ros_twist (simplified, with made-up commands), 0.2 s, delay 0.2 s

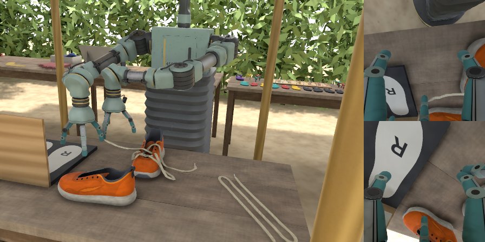R 554 -253 84, 0 0 -100, -5 100 0, 142, tips 0 -82 146, 70 40 147, -71 41 147. L 384 -207 83, 1 0 -100, -40 92 0, 142, tips 0 82 146, 71 -41 147, -72 -41 146. Base. Camera 1478 313 535, -93 -19 -32, -22 97 5

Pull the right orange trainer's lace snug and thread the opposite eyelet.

right_twist: {linear: {x: 0.047, y: -0.007, z: -0.046}, angular: {x: 0.00, y: 0.00, z: 0.00}}
right_gripper: {position: 0.142}
right_thumb: {thumb_x: 0.000, thumb_y: 0.000, thumb_z: 0.000}
right_index: {index_x: 0.000, index_y: 0.000, index_z: 0.000}
right_middle: {middle_x: 0.000, middle_y: 0.000, middle_z: 0.000}
left_twist: {linear: {x: -0.046, y: 0.005, z: -0.046}, angular: {x: 0.00, y: 0.00, z: 0.00}}
left_gripper: {position: 0.142}
left_thumb: {thumb_x: 0.000, thumb_y: 0.000, thumb_z: 0.000}
left_index: {index_x: 0.000, index_y: 0.000, index_z: 0.000}
left_middle: {middle_x: 0.000, middle_y: 0.000, middle_z: 0.000}
cmd_vel: {linear: {x: 0.000, y: 0.000}, angular: {z: 0.00}}
